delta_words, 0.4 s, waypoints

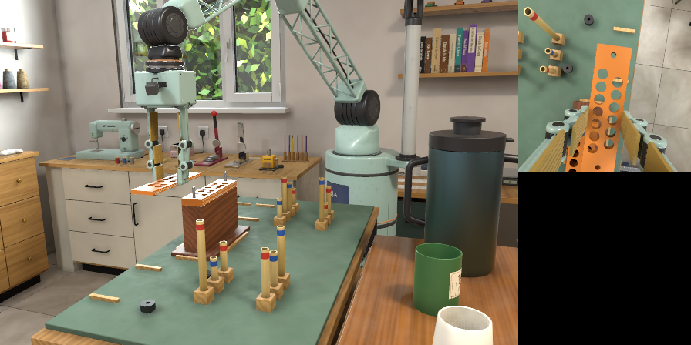R -220 219 1066, -1 100 -2, -94 0 35, 54. Base. Camera 453, -1 20 98, 100 3 0

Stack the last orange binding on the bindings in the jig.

R right 82 up 6 away 123 tipaway 1 tipright 1 close 11 B500500500
